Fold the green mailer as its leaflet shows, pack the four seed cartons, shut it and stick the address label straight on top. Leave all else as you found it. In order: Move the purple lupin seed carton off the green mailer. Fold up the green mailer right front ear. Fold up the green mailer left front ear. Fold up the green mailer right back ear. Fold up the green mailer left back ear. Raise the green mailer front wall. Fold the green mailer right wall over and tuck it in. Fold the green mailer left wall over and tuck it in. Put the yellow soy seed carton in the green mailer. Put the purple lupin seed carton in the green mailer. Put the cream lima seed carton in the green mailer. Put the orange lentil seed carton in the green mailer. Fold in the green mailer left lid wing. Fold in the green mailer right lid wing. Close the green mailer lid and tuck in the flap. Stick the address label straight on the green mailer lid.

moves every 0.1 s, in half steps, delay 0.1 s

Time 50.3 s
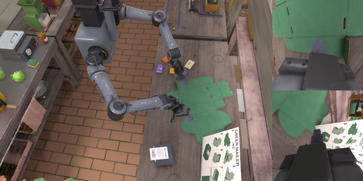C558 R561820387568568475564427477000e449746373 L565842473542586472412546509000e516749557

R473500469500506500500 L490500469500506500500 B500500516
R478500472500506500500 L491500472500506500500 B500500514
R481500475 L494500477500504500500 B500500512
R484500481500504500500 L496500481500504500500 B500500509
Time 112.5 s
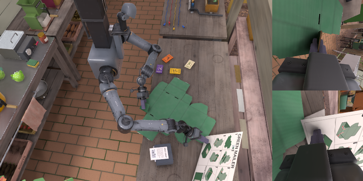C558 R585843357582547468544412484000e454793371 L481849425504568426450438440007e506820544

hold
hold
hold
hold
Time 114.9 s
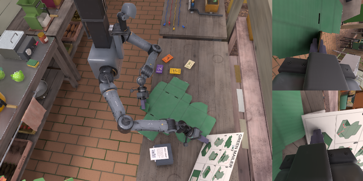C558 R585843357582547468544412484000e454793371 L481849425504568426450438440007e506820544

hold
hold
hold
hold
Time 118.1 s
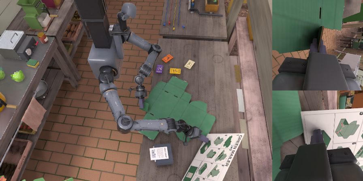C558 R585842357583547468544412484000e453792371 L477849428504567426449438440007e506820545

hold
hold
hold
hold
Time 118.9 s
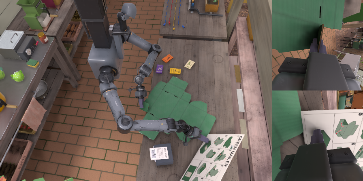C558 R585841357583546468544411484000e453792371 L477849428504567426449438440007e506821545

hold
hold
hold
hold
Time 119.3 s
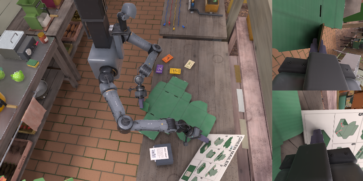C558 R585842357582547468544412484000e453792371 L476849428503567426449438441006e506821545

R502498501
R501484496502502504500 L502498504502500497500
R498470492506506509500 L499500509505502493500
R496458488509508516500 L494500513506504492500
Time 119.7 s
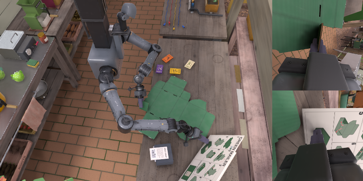C558 R585841356581549468546413483000e454792371 L476849429504569427449439440006e507820545

R492452480509510518500 L493500517508504491500
R483454469511514520500 L495498518510504490500
R471460453512516521500 L495498518511504488500
R461470437512516521500 L492498519511504488500
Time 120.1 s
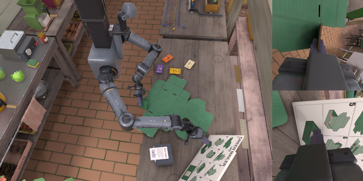C558 R582831350570562465555422472000e458787373 L474849433506573432443447438006e507817543

R451480427511518520500 L492498519510504490500
R446488424510518517500 L492500519510506490500e508470489
R443494424508518513500 L492500521510506490500e509458487
R442502426506518509500e489486495 L492500521510504490500e505454482
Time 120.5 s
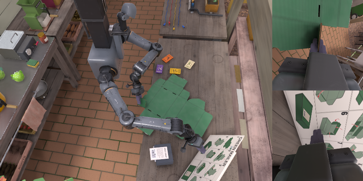C558 R571827334556574463561433457000e460782374 L473849437510578438437456436006e508811539

R439512426503516507500e477492491 L492500519511504488500e505460482
R438518428501516503500 L493500517510504490500e504458483
R442522433500514500500 L494500515507504490500e502464487
R456522445498512499500 L496500512506504492500e500482490
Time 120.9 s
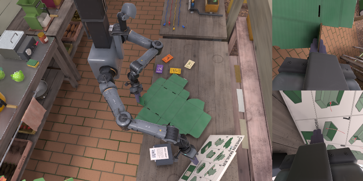C558 R558830318548577458557436449000e455780372 L471849442514581444432466435006e509801535

R474522457497508498500 L497500508503502495540e496500492
R496522468493504495500 L501500503501500498540e498510499
R513518475493502493500 L500498500500500500540e497506498
R520512478493500493500 L500496500498500499540e497506498
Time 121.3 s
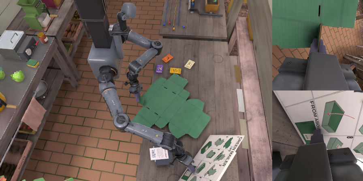C558 R554835309548574453553433448000e451783370 L470849443515583445430470435011e509800534

R525510474491500492500 L498496499498500499540e497508498
R528508471491502492500 L498496499500500500527e498508499
R528508471490502493500 L500494500
R527508472490500493500 L500496500
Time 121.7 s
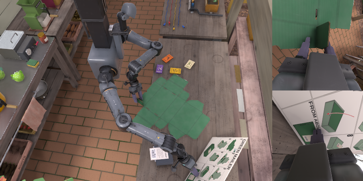C558 R559835303553567448547426452001e454784371 L470848443515582445430470435046e508801533

R527506472491500492500 L500498500
R527506472491500492500 L500498500
R527506475492500494500
R521504480493500495500
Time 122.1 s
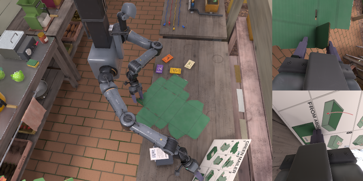C558 R565835297558559444541419458001e459787374 L470847443515582445430470435060e508801533

R511498491
R495486507504500505500
R482470519509500511500
R473456528514500515500
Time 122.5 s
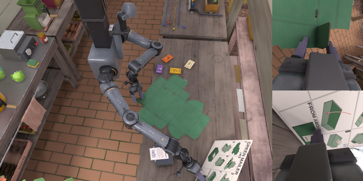C558 R566833296557560444542420458000e463787376 L470847443515582445430470435060e508801533

R468452532516500516500
R475462526513500514500
R482476519509500508500
R492490511
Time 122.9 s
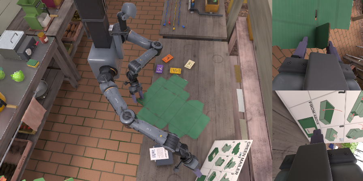C558 R560824302551570450550429450000e461779374 L470847443515582445430470435060e508801533

R498496503502500501500
hold
hold
hold
hold
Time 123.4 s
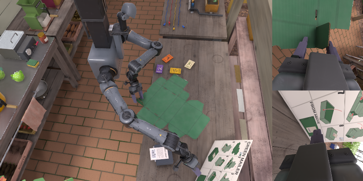C558 R559823303550572451551430449000e461778374 L470847443515582445430470435060e508801533

R502502501
R503502499
R503500499
hold
hold
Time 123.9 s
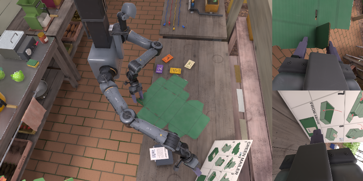C558 R560823303550571451551430450000e461778375 L470847443515582445430470435060e508801533

hold
R493492517 L499502502500500500460
R485482536500498500500 L499502502500500500460
R477474554500494500500 L499502502500500500460
R472472568502494501500 L500504500
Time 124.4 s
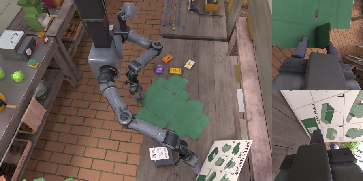C558 R558821307550571451551430450000e456778372 L470847443515582445430470435060e508801533

R471480577502494501500 L500504500500500500460
R471490584500492500500 L502504501500500500460
R467504586500492500500 L501502503500500500471
R467510586502494501500 L499502502
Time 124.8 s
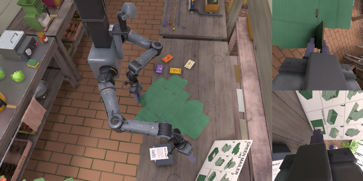C558 R552817324553571454554430453000e443779367 L470848443515582445430470435018e508802533

R468514588502494501500
R468512588500492500500
R467512586502492501500
R467514586502494501500 L500500500500502500500e505486503
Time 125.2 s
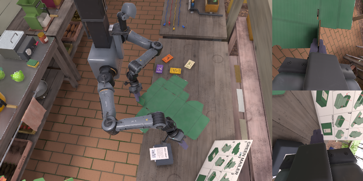C558 R545819343555571457556430456000e434781365 L470848443515582445430470435006e508802533

R471514584502494501500 L500500500500504500500e508480506
R472512575502494501500e487496498 L502500501500506500500e509482508
R479508558500494500500 L500500500500510500500e510486514
R487504537 L501500498500510500500e508484513
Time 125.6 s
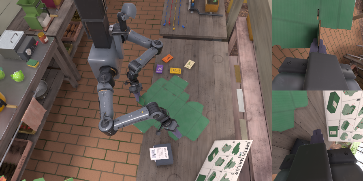C558 R538822361557572459558430458000e430781364 L470848443514582445429470437006e510798534

R495504518502498501500 L501500498498508499500e506482509
L501500498500506500500e505484506
L500498500500504500500e505484506
R500500500 L500500500500502500540e505484506
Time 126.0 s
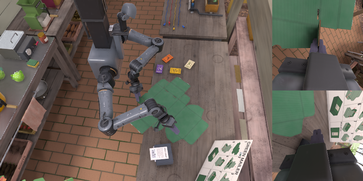C558 R536822366558572461559430459000e429781364 L470848443511582444425470441006e511795536

L500500500500502500540e503486502
L500500500500502500540
L500498500500500500540
L501498498500500500540
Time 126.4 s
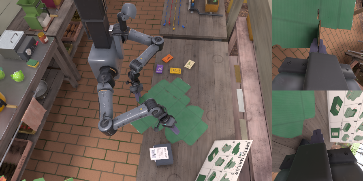C558 R536823366558572461559430459000e430781364 L470848443510582444424470442013e512792537

L500500500500500500533
hold
hold
hold
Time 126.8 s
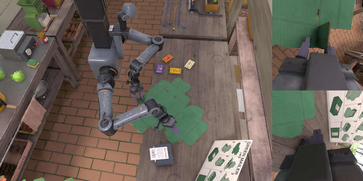C558 R536822366558572461559430459000e430781364 L470848443510582444424470442046e512792537

hold
hold
L500498500
L498496499
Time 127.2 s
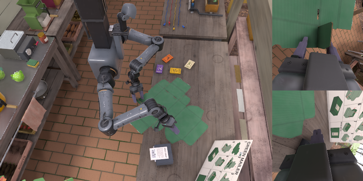C558 R536822366558572461559430459000e430781364 L470848443510582444424470442060e512792537

L498494499
L499496497
L498496499
hold
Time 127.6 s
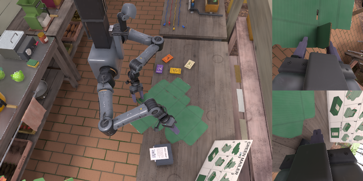C558 R536822366558572461559430459000e430781364 L470847443510582444424470442060e512791536

hold
hold
R500498500e500494500 L500498500e501500503
R500490500e498486499 L500490500e502490501
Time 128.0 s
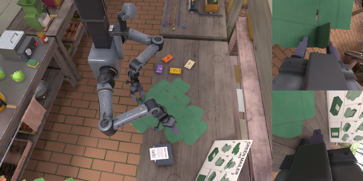C558 R536822366558572461559430459000e430781364 L470847443510582444424470442060e512791536

R500480500e500478500 L501480498e502480501
R500470500e500472500 L501470498e500472500
R500462500e500460500 L500460500e500460500
R500454500e500452500 L500454500e502454501
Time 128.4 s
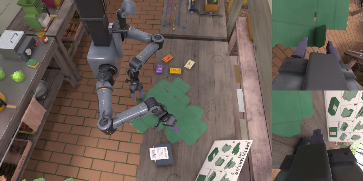C558 R536817366558572461559430459000e430776364 L470841443510582444424470442060e511787536

R500446500e502452501 L500446500e500450500
R500446500e502454501 L500444500e500448500
R500450500e502454501 L500450500e500452500
R500454500e500456500 L500456500e500456500
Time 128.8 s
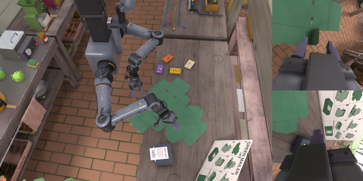C558 R536805366558572461559430459000e430766364 L470829443510582444424470442060e512776536

R500458500e500458500 L500460500e500458500
R500460500e500458500 L500460500e500458500
R500458500e500458500 L500458500e500458500
R500458500e500458500 L500456500e500458500
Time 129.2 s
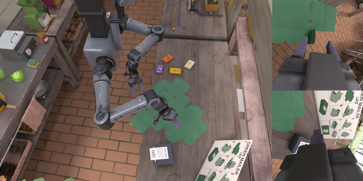C558 R536795366558572461559430459000e430756364 L470820443510582444424470442060e512766536

R500458500e500458500 L500458500e500458500
R500458500e500458500 L500460500e500460500
R500460500e500458500 L500460500e500460500
R500462500e500458500 L500460500e502460501
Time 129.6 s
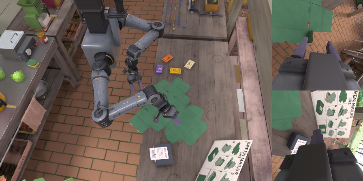C558 R536786366558572461559430459000e430747364 L470810443510582444424470442060e512757536

R500462500e500460500 L500460500e500460500
R500460500e500462500 L500462500e500462500
R500460500e500462500 L500462500e500462500
R500462500e500462500 L500464500e500462500
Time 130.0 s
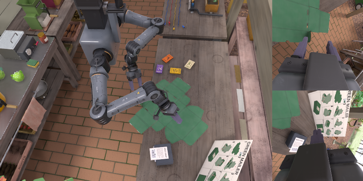C558 R536777366558572461559430459000e430738364 L470801443510582444424470442060e512748536

R500466500e500462500 L500464500e502464501
R500470500e500464500 L500470500e501468503
R500478500e498470499 L500480500e501474503
L500490500
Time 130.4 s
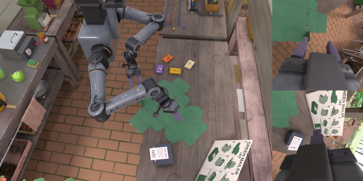C558 R536770366558572461559430459000e430729364 L470794443510582444424470442060e512740536

L500498500
hold
hold
hold
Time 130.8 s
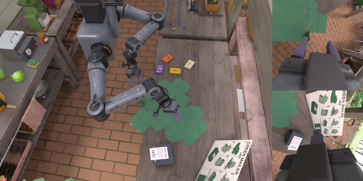C558 R536769366558572461559430459000e429728364 L470794443510582444424470442060e511738536

R500498500
B496500493
B489500478
B483500466
B482500464
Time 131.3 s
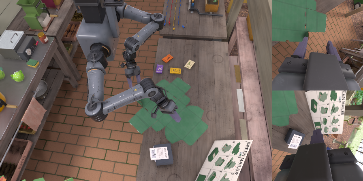C558 R530769363557572459558430457000e423728364 L467794442509582444422470444060e510738534

B488500475
B496500488
B500500489
B501500477
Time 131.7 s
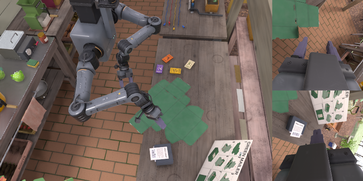C558 R511769355553572455554430453000e406728365 L455794438504582443418470451060e506738527

B501500463
B500500450
B500500441
B500500434
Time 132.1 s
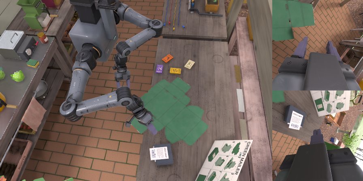C558 R495769345548572449549430447000e391728366 L447794434498582443413470460060e508738517

B500500429
B500500427
B500500428
B500500432
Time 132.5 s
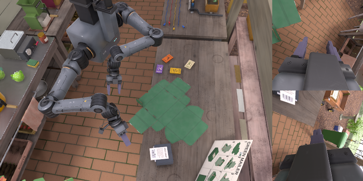C558 R457769331536572440536430438000e360728373 L430794428486582445407470479060e506738496

B500500439
B500500447
B500500458
B500500470
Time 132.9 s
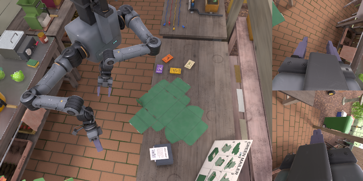C558 R422769325524572435524430432000e334728386 L413794425476582449405470497060e501738477

B500500484
hold
hold
R515508517503498499500 L521504512501504498500 B500500500
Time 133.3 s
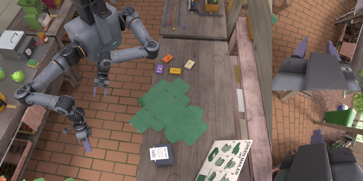C558 R410769325520572433520430431000e327728390 L408794425473582450405470503060e499738472

R528520537506494502500 L543508525503508495500e546482522
R544530555509492501500 L567512537505512493500e560468537
R557536569510492502500 L581514544506514492460e576480548
R560540575512490504500 L591516551508514491460
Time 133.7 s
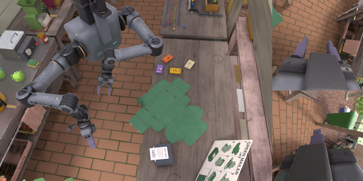C558 R416773332522574437523433429000e330728389 L417795430473584453404473508060e508735477

R562538575513488502500e548492477 L591516551508516491460
R561542577513490502500e552486478 L591518551507516490460
R563540578513490502500e555472480 L591516551507516490461
R563540578513488502500e561464482 L591516551508516491500
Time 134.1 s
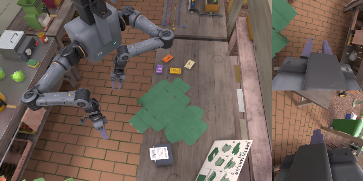C558 R430782349525580446530440425000e340726383 L437799441474588461404479518025e525735491

R561538577513490502500e565462484 L591516551508516491500
R561538577513490502500e572460487 L591518551508516489500
R561540577512488504500e576468489 L591518551508514489500
R560540575513488502500e579486492 L591518551507514490500
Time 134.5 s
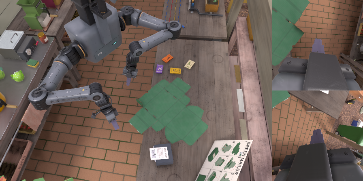C558 R444791366528585456537448423000e355718380 L458803453476592469405485529000e537735510

R561540577513490502500e576498492 L591522551507516490500
R561540577515490503500e581508495 L589528550507516490500
R563540578513488502500e579514499 L589530547507516490500
R561540577513488502500e578516503 L588532549508516491500
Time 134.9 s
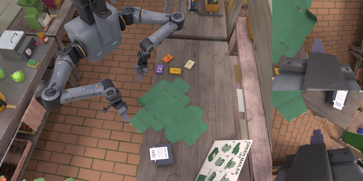C558 R457800383529590467544457421000e373717378 L478807464480595477409490539000e544734531

R561540577513490502500e582516508 L588532549507516490500
R561540577513490502500e581516513 L589534550508516489500
R560540578513490502500 L589534550508516489500
R558542577513488502500 L588532549507516490500
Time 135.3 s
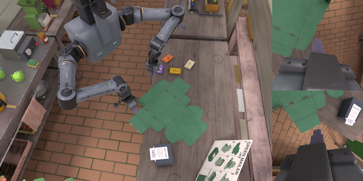C558 R471809400530593479551466421000e391720380 L498815475484598485414494550000e546735547

R558544577513488502500 L588532549507516490500
R556544578512490501500e567546522 L588534549507514490500
R556544578512490501500 L586534548507514490500
R552550573513488502500 L583536545507516490500
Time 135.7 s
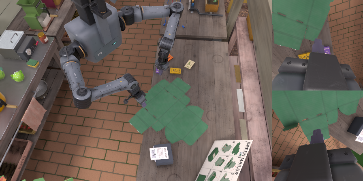C558 R484819418529595490558474423000e407728384 L517822486490599491420497560000e545736559

R549554566513488502500 L576542541507516490500
R538562551510490502500 L557554530507516490500e499508502
R528566534510492502500 L535564520507514490500
R515556517509494501500 L514556507503510492500
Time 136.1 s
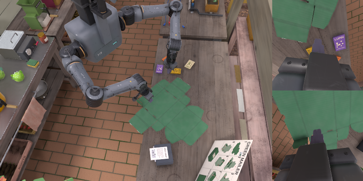C558 R495831432528596502565482426000e419739391 L534832495496600498428499569000e544737564

R505538506506496499500e505516506 L502542501502506494500
R501520503e501508503 L500520500
R501504498e500500500 L500506500
L501500498500500500500
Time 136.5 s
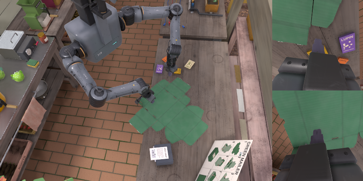C558 R497840435527596507567486428000e421744393 L535842496500600500431500573000e544741562

L500500500
hold
hold
hold
L501500498
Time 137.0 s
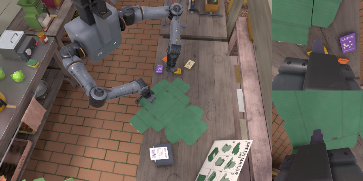C558 R497840435527596507567486427000e421744393 L536842496500600500431500573000e544741562

hold
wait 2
R502512504 L498504499500502500500
R507526507 L497510498500506500500
R509538511499498502500 L495518497500508500500
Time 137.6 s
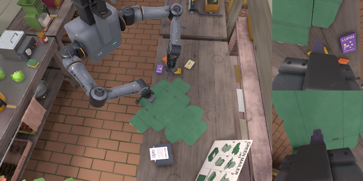C558 R498842435527596507567486427000e421744394 L536842496500600500432500574000e544741561

R509544511 L495522497500508500500
R506544509 L495522497500510500500
R502538504 L493524495500510500500
R500528500 L495524494500508500500
